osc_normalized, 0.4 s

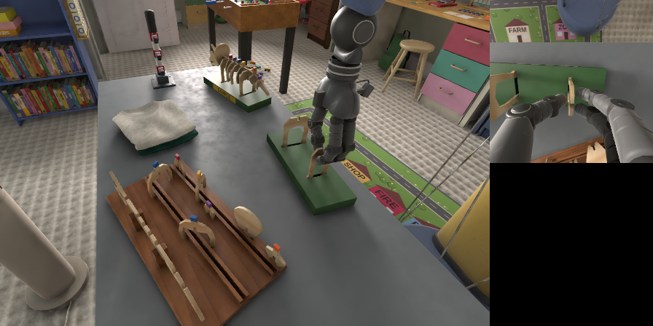R 627 -104 107, 2 7 -100, -9 99 7, 14, tips 0 -19 177, 15 18 178, -15 18 178. Camera 913 324 500, -17 -72 -67, -98 21 2

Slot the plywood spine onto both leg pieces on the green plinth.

[0.052, 0.011, 0.180, 0.000, 0.001, -0.027, 0.71, 0.000, -0.023, -0.002, 0.000, 0.025, 0.001, 0.000, 0.025, 0.001]
